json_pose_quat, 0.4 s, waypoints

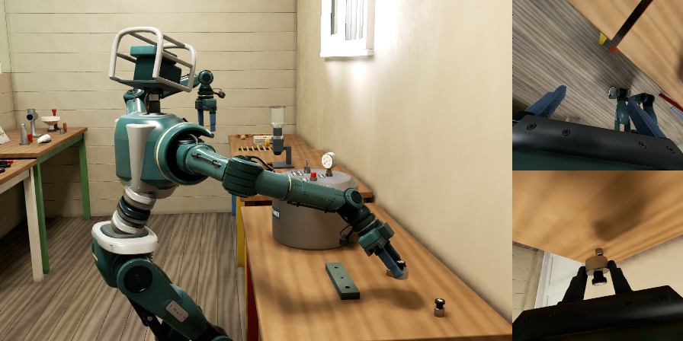R 421 -691 107, 38 -53 -76, 81 58 0, 39. L 401 440 350, 0 0 -100, 0 -100 0, 110. Base. Camera -506 -1622 629, 47 86 -20, 87 -49 -1
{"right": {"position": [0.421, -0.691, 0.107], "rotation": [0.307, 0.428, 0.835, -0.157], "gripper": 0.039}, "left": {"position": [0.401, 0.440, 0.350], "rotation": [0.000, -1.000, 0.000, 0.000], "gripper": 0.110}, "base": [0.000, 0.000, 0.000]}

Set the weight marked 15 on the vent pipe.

{"right": {"position": [0.455, -0.565, 0.185], "rotation": [0.314, 0.358, 0.869, -0.131], "gripper": 0.000}, "left": {"position": [0.401, 0.440, 0.351]}}
